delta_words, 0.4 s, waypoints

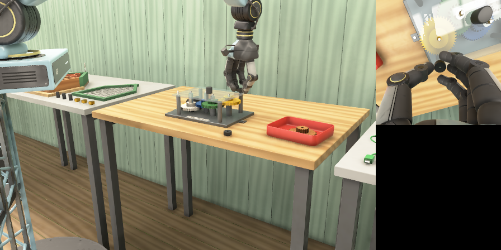R 194 270 1308, -4 100 6, -51 -7 86, 28, tips 0 -22 175, 30 10 173, 0 30 179, -30 9 173. Base. Camera 387, -1 30 95, 100 3 0

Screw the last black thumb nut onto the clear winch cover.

R left 1 up 24 near 2 tipnear 2 tipright 1 open 15t500489501i500519505m500503499r500520505 B500500500
